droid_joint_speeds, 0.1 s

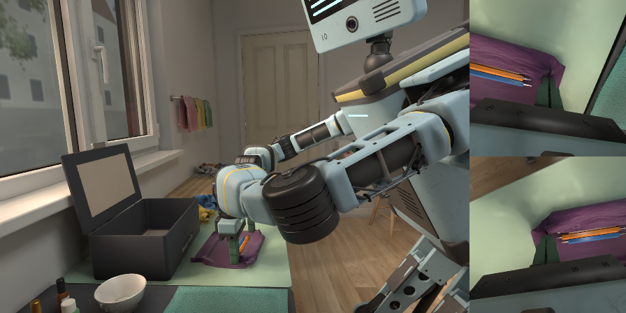R joints 91 26 -82 99 67 -90 77, 468 -88 28, 0 0 -100, 10 100 0, 1. L joints 92 24 -83 91 68 -87 59, 500 93 17, -1 0 -100, 11 99 0, 2. Torso joints 409. Base. Camera 390 794 389, 14 -98 -14, -99 -13 -5

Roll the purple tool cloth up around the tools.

[0.01, 0.02, 0.01, 0.06, 0.01, -0.03, 0.04, 0.96, 0.02, 0.02, 0.02, 0.08, 0.02, -0.04, 0.04, 1.00, 0.000, 0.000, 0.000, 0.00]
